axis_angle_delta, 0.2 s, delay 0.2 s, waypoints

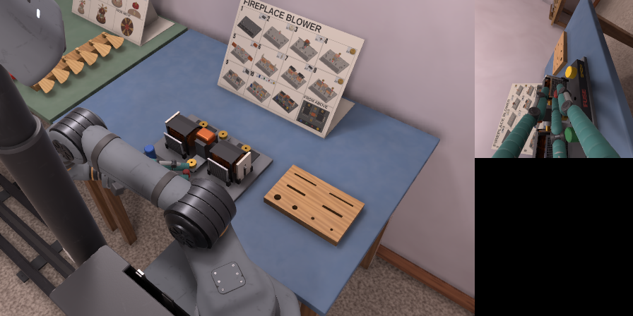R 283 363 92, 69 -69 -22, -69 -54 -49, 21. Base. Camera -145 -198 940, 49 43 -76, 63 -78 -3

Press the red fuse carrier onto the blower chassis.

position: 0.1 0.0 -1.0; rotation: 0.46 0.77 0.44 0.5; gripper: 1.2
base: 0.0 0.1 0.0
